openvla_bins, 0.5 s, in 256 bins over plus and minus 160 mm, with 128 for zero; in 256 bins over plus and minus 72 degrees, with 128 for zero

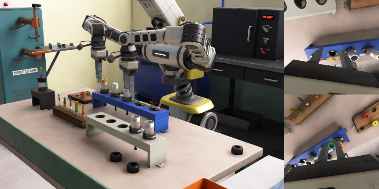R -207 -99 1673, 0 96 28, -37 -26 89, 23. L -57 -30 1488, 0 96 28, -35 -26 90, 53. Base. Camera 561, 0 -96 -28

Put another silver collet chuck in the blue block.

201 120 71 128 128 128 0 135 148 66 128 93 118 124 128 128 128
